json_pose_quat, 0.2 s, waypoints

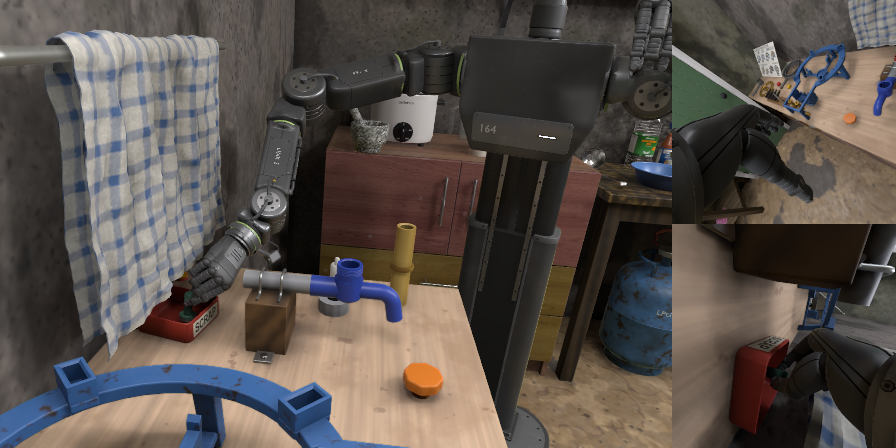R 666 -387 893, 52 -61 -60, 76 65 0, 2, tips 13 28 104, 13 49 105, 5 38 53, -9 36 47, -19 36 42. L 411 167 1307, 0 0 -100, -100 0 0, 81, tips 13 10 103, 18 -89 104, 3 -89 105, -11 -90 102, -24 -88 86. Base. Camera 1178 146 1315, -82 -43 -36, -49 87 6
{"right": {"position": [0.666, -0.387, 0.893], "rotation": [0.403, 0.376, 0.813, -0.187], "gripper": 0.002, "thumb": [0.013, 0.028, 0.104], "index": [0.013, 0.049, 0.105], "middle": [0.005, 0.038, 0.053], "ring": [-0.009, 0.036, 0.047], "little": [-0.019, 0.036, 0.042]}, "left": {"position": [0.411, 0.167, 1.307], "rotation": [0.000, 0.707, -0.707, 0.000], "gripper": 0.081, "thumb": [0.013, 0.010, 0.103], "index": [0.018, -0.089, 0.104], "middle": [0.003, -0.089, 0.105], "ring": [-0.011, -0.090, 0.102], "little": [-0.024, -0.088, 0.086]}, "base": [0.000, 0.000, 0.000]}

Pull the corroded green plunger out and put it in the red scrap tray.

{"right": {"position": [0.666, -0.388, 0.891], "rotation": [0.402, 0.376, 0.814, -0.187], "gripper": 0.000, "thumb": [0.014, 0.030, 0.103], "index": [0.014, 0.048, 0.105], "ring": [-0.009, 0.035, 0.047], "little": [-0.018, 0.036, 0.042]}}
